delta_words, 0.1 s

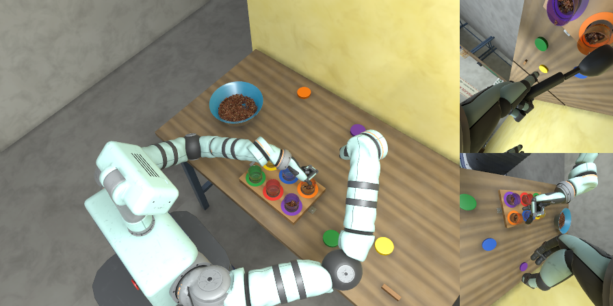R 248 964 576, 59 77 24, -74 41 53, 26, tips 13 20 104, 17 59 105, 4 59 105. L 146 1063 615, 91 19 36, -25 -43 87, 0, tips 55 -81 66, 19 -34 51, 4 -36 46. Base. Camera 1292, -11 83 54, 99 13 0

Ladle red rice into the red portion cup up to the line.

R left 1 tipaway 0 close 1t500500500m500500500 L left 28 up 11 away 54 tipnear 3 ccw 6 tipright 1t499500501i501498497m500496498 B500500500
